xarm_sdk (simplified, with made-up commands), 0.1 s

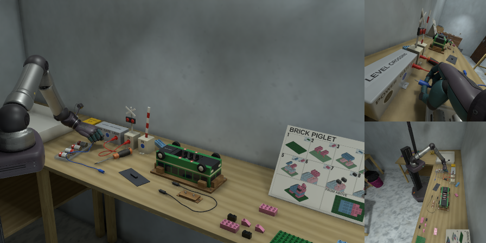R 463 391 30, 47 3 -88, 51 -82 25, 2, tips 19 34 106, 18 57 108, 7 45 62, -10 44 55, -23 42 50. Base. Camera 28 -1599 943, 38 85 -37, 91 -41 0
arm.set_servo_cartesian([462.6, 390.5, 29.7, 164.4, -23.6, 38.2])
arm.set_gripper_position(15)
arm.move_thumb(19.3, 34.4, 105.7)
arm.move_index(18.5, 57.0, 107.6)
arm.move_middle(6.6, 45.4, 61.5)
arm.move_ring(-10.4, 43.7, 54.9)
arm.move_little(-22.7, 42.5, 50.0)
base.move(0.0, 0.0, 0.0)

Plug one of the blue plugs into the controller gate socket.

arm.set_servo_cartesian([464.1, 391.7, 29.7, 164.6, -23.4, 38.4])
arm.set_gripper_position(0)
arm.move_thumb(20.2, 44.1, 100.7)
arm.move_index(20.5, 47.0, 101.4)
arm.move_middle(6.6, 45.4, 62.5)
arm.move_ring(-10.0, 44.0, 55.5)
arm.move_little(-21.8, 42.4, 50.2)
